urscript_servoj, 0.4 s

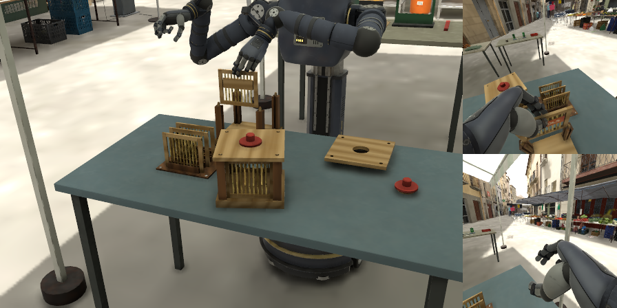R joints 20 54 19 136 32 -91 76, 497 -400 383, 71 19 -68, 56 -75 37, 42, tips 15 18 124, 24 75 125, 7 75 126, -10 40 66, -22 39 60. L joints 89 16 -78 107 52 -82 107, 524 -96 289, 6 -47 -88, -99 -13 1, 2, tips 15 -37 124, 24 -54 126, 6 -55 125, -10 -42 59, -22 -41 53. Torso joints 693. Base. Camera 1951 721 783, -77 -46 -44, -50 87 -5
servoj([0.3532, 0.9368, 0.3230, 2.3764, 0.5637, -1.5952, 1.3222]) # right
rq_move(142) # right
set_thumb([0.015, 0.018, 0.124]) # right
set_index([0.024, 0.075, 0.125]) # right
set_middle([0.007, 0.075, 0.126]) # right
set_ring([-0.010, 0.040, 0.066]) # right
set_little([-0.022, 0.039, 0.060]) # right
servoj([1.5566, 0.2850, -1.3641, 1.8688, 0.9076, -1.4292, 1.8681]) # left
rq_move(249) # left
set_thumb([0.015, -0.037, 0.124]) # left
set_index([0.024, -0.054, 0.126]) # left
set_middle([0.006, -0.055, 0.125]) # left
set_ring([-0.010, -0.042, 0.059]) # left
set_little([-0.022, -0.041, 0.053]) # left
set_torso([0.693])
set_base([0.000, 0.000, 0.0000])

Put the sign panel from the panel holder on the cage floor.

set_ring([-0.010, 0.040, 0.065]) # right
set_little([-0.021, 0.039, 0.059]) # right
servoj([1.5261, 0.2917, -1.3806, 1.8820, 0.8669, -1.4166, 1.8907]) # left
rq_move(255) # left
set_thumb([0.015, -0.045, 0.122]) # left
set_index([0.023, -0.050, 0.124]) # left
set_middle([0.006, -0.052, 0.124]) # left
set_ring([-0.010, -0.041, 0.059]) # left
set_little([-0.021, -0.040, 0.053]) # left
set_base([0.000, 0.000, -0.0003])
